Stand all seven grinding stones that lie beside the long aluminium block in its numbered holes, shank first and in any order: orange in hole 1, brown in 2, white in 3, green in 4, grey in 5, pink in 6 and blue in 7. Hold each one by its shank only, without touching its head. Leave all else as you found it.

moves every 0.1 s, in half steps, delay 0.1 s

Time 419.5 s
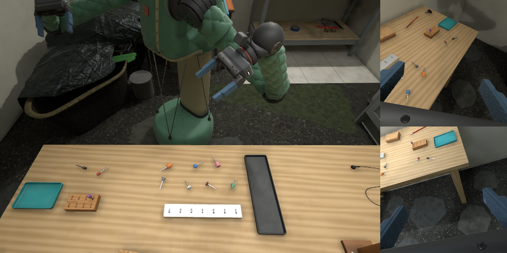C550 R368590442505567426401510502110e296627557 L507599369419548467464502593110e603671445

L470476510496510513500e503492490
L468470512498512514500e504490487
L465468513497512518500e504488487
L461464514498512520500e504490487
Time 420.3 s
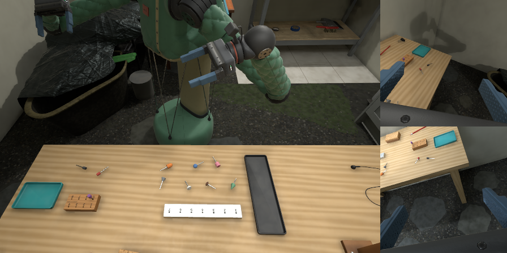C550 R368590442505567426401510502110e296627557 L492586373405524481480497598110e604667441

L462444518503514532500e505486483
L463442515505514535500e505484481
L465442513507512535500e503484480
L469440508509510536500e503484480
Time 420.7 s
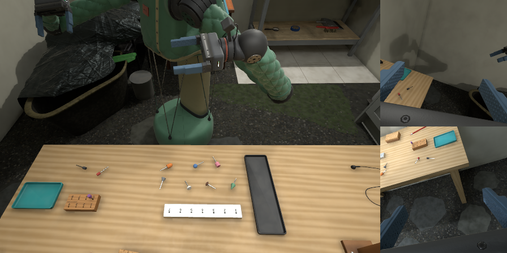C550 R368590442505567426401510502110e296627557 L484575375400502492492490599110e605664438

L472438505512508539500e504482478
L476438497516506540500e504480478
L480442490518504538500e502480478
L485444481521502537500e503478476
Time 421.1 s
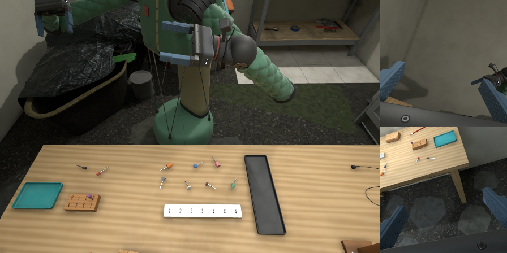C550 R368590442505567426401510502110e296627557 L478563375403476496501479598110e607660434

L487450473525498536500e503480474
L487458463530494535500e501480473
L490464454532492534500e499478473
L491474442535490531500e498476470
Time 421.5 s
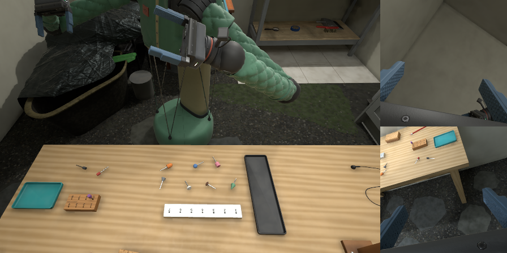C550 R368590442505567426401510502110e296627557 L475553367412453487507462592110e608655429

L490482431540488528500e496474463
L488492424542486526500e493474459
L486498417545484523500e489470451
L481504412549484518500e483470443
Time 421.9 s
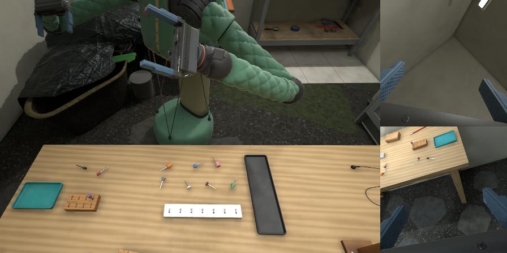C550 R368590442505567426401510502110e296627557 L473551352425444465509439579110e608650423

L475512412551486510500e478466438
L469520417551486504500e475464435
L466524428549488497500e474462437
L461530437548490493500e474458437
